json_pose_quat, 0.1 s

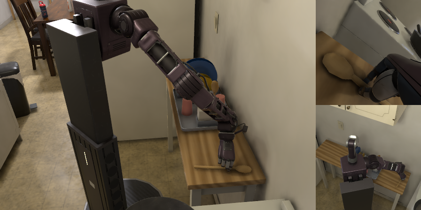R 173 -565 13, 0 -1 -100, -76 -65 1, 2, tips 13 29 105, 13 50 107, 5 37 62, -8 34 56, -18 33 50. Base. Camera -596 -1001 871, 57 62 -54, 72 -69 -4
{"arm": {"position": [0.173, -0.565, 0.013], "rotation": [0.004, 0.908, -0.420, 0.000], "gripper": 0.002, "thumb": [0.013, 0.029, 0.105], "index": [0.013, 0.050, 0.107], "middle": [0.005, 0.037, 0.062], "ring": [-0.008, 0.034, 0.056], "little": [-0.018, 0.033, 0.050]}, "base": [0.000, 0.000, 0.000]}

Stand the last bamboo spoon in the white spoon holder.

{"arm": {"position": [0.174, -0.564, 0.014], "rotation": [0.001, 0.908, -0.419, 0.000], "gripper": 0.000, "thumb": [0.013, 0.034, 0.102], "index": [0.015, 0.041, 0.103], "middle": [0.005, 0.037, 0.060], "ring": [-0.008, 0.034, 0.054], "little": [-0.018, 0.033, 0.049]}}
